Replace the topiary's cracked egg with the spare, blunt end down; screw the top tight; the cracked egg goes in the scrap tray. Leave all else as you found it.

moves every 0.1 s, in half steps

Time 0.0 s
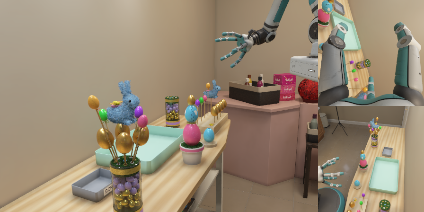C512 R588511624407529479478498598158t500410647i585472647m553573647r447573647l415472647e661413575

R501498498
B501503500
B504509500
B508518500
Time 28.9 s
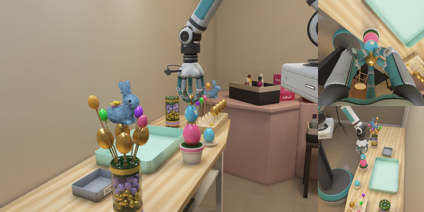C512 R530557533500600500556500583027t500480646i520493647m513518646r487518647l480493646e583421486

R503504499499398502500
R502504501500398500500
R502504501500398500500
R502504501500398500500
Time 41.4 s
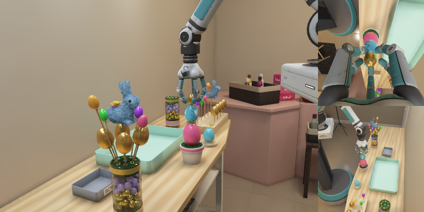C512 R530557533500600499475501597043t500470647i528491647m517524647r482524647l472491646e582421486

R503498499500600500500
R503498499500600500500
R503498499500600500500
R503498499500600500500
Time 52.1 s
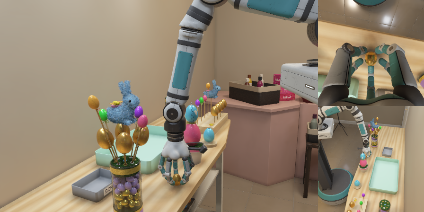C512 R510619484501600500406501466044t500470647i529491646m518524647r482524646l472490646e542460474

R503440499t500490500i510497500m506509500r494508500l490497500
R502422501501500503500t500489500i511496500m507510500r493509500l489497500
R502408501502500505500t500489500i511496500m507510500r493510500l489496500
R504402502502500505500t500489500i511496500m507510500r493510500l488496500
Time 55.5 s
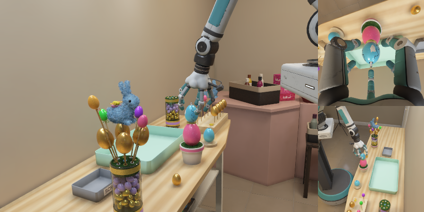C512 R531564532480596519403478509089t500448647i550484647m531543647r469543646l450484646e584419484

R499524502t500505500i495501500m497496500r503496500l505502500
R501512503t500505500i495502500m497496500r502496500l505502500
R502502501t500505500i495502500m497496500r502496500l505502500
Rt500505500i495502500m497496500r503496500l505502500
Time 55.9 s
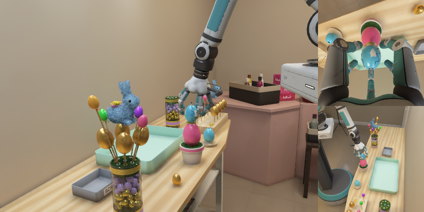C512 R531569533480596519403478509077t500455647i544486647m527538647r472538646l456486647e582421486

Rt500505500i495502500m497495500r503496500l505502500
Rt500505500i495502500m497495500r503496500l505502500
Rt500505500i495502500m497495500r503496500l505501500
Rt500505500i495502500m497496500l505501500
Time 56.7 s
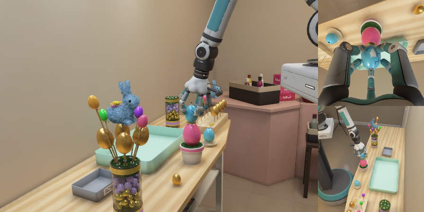C512 R531569533480596519403478509053t500467647i532489647m520528647r479530646l468489647e582421486

Rt500505500i495502500m497496500r502496500l505502500
Rt500503500i495502500m500499500l500500499
Rt500500499i499500499r503497500l500500499
R503496499t500504498i495501498m496494498r503497499l506502498
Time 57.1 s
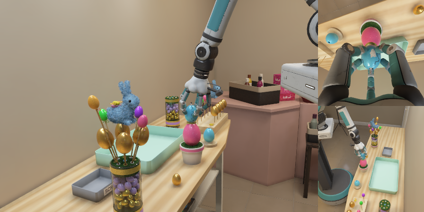C512 R531569532480596519403478509050t500469647i529490647m520527647r480527647l468490646e582421486

R502484501t500509496i490503495m492489495r506492496l512504496
R502466501t500513495i484505493m489485492r509488493l517505493
R501444498r509487494
R501426498i485505494m489487493l515505494
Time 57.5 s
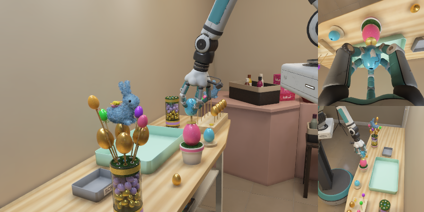C512 R531560532480596519403478509046t500471646i528490646m519525646r481526646l471490646e586418483

R501410498
R497406496i486505494
R471432483500492500500
R442468468500484500500
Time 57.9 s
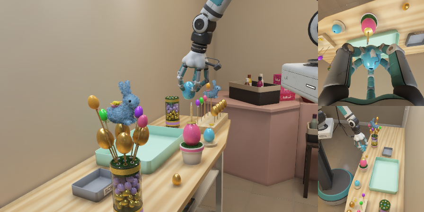C512 R526544530479596518403478505046t500471646i528491646m519526646r480526646l471490646e595411474

R425506461500482500500
R423534458500482500500
R422544455499482502500
R422544455499482502500
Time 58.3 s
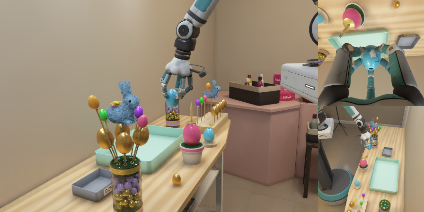C512 R508551520477596515403478491046t500471646i528491646m519526646r480526646l471490646e585415474

R422542455499482502500
R422542455499484502500
R424542456499484502500
R424542456500484500500
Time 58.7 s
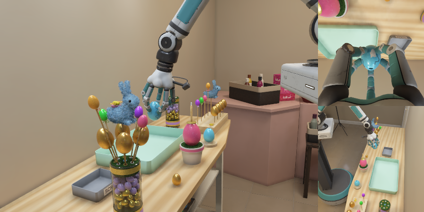C512 R491561510475596512405478479046t500471646i528491646m519526646r480526646l471490646e571424475

R422540455500486500500
R422540455499486502500
R424542456499486502500r509488494l515506494
R423542458501488503500
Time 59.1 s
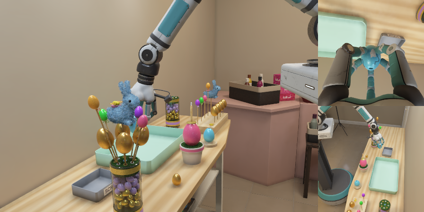C512 R473571500475596509407478469046t500471646i528491646m519526646r480526646l471490646e558435473

R421542457501488503500
R422542455499488502500
R424540456499488502500
R425540459499490502500
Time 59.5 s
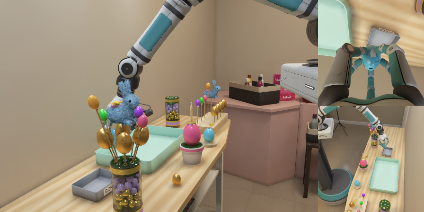C512 R455580490474596507411478461046t500471646i528491646m519526646r480526646l471490646e546449470

R429538459499490502500
R436534462499492502500
R453524473501494503500
R470514484
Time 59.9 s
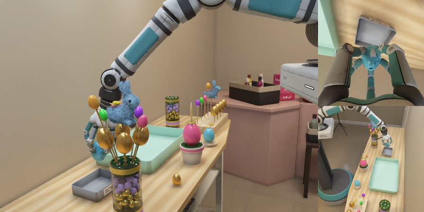C512 R442587483473596505413478456046t500471646i528491646m519526646r480526646l471490646e539463466

R486506493500498500500
R495502497
hold
R502498501499500502500
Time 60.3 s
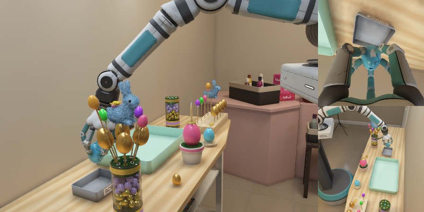C512 R440588482473596505413478456046t500471646i528491646m519526646r480526646l471490646e538466466

hold
hold
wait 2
R499516502
R496538503
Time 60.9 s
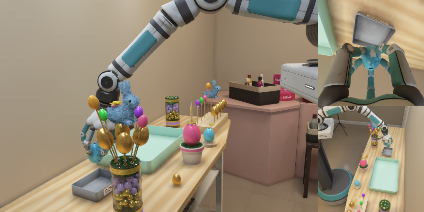C512 R440590482473596505413477456046t500471646i528491646m519526646r480526646l471490646e537467466

R495558502500498500500r510487493l515507494
R492568503
R495568502
R499558502
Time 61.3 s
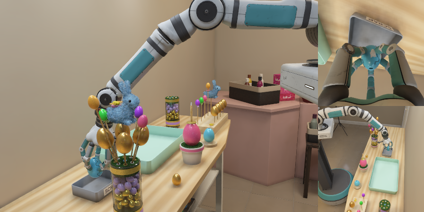C512 R438604482473596505414478455046t500471646i528491646m519526646r481526646l471491646e534481466

R502542501
R502528501
R502520501
R502516501
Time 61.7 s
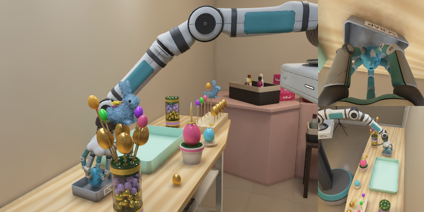C512 R438612482473596505414478455046t500471646i528491646m519526646r481526646l471491646e534488466

R502510501
hold
hold
Rt500508497i490504496m491491496r507490495l511505496
Rt500503499i496501499m497497499r502496499l504502499
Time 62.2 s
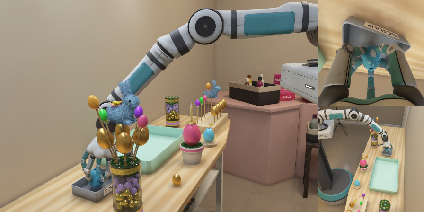C512 R438613482473596505414478455046t500471646i528491646m519526647r481527646l470491646e533489466

Rt500499500i501500500m501500500r500501500l499500500
hold
Rt500499500m500500499r500500499
Rt500499500i501499500m500500499r499500500l499500500
Rt500497500i503499500m501502500r498502500l497499500
Rt500491500i508497500m504506500r496506500l493498500
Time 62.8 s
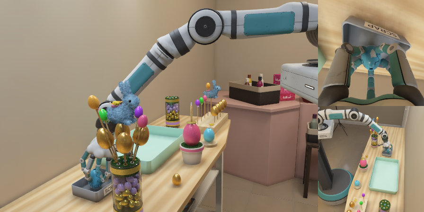C512 R438613482473596505414478455051t500469647i530490646m520528646r479529646l468490647e533489466

Rt500490500i510497500m506509500r494509500l490496500
Ri508498500m504506500r496506500l494497500
Ri504499500m501502500r498502500l497499500
Rr501499500
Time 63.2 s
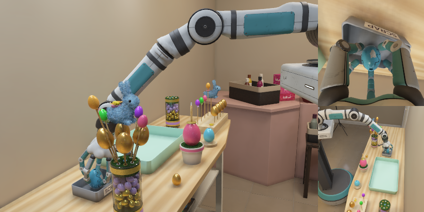C512 R438613482473596505414478455068t500459647i539487646m525534647r475535646l460487647e533489466

Rr501498500
hold
Rr501499500
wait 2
R504476502t500496500i504499500m502502500r498502500l497499500
R504452500t500493500i507498500m504505500r496505500l494498500
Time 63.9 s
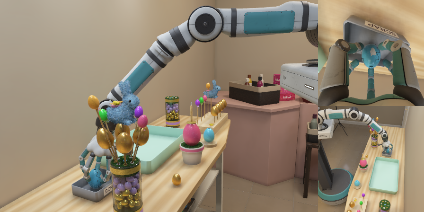C512 R438610483472596505414477455070t500457647i541487646m525535647r475535646l459487647e534487466

R506426501t500490500i510497500m506508500r494508500l491497500
R511412506t500489500i511496500m507509500r493509500l489496500
R522408523500504500500t500488500i511496500m507510500r493510500l489496500
R539416543499508502500t500491500i509497500m506508500r494508500l491497500
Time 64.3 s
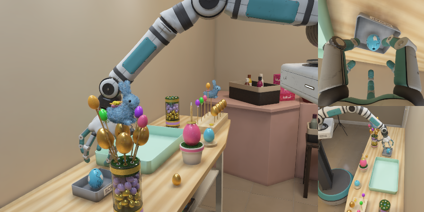C512 R441592486472596505413477457096t500443647i553483647m533545647r467545647l447483647e537470467

R551432563501512503500
R559448573501514503500
R564456576501514503500
R566458577501514503500
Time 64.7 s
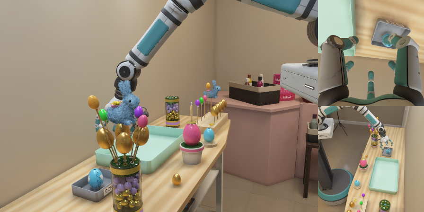C512 R454580502470595509410475466103t500440647i557482647m535548647r465548646l444482647e544454473

R568456574503514504500
R569456572502516505500
R570456570502516505500
R572458569503516504500
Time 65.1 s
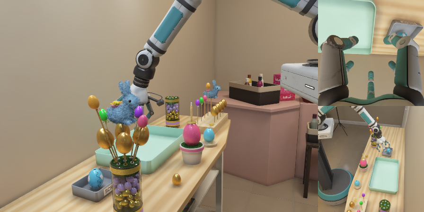C512 R469571518467594514407471476104t500440647i557482647m535548647r465548646l443482647e554441480

R573458567503516504500
R574458566503516504500
R578456563501516503500
R580458559502518501500
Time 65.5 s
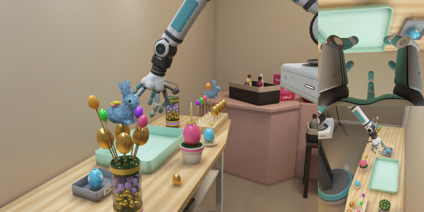C512 R486562532467592519406469488104t500440647i557482647m535549647r465548646l443482647e566431484

R580458558504518502500
R580458558503518504500
R584458555503518504500
R586460551504518502500
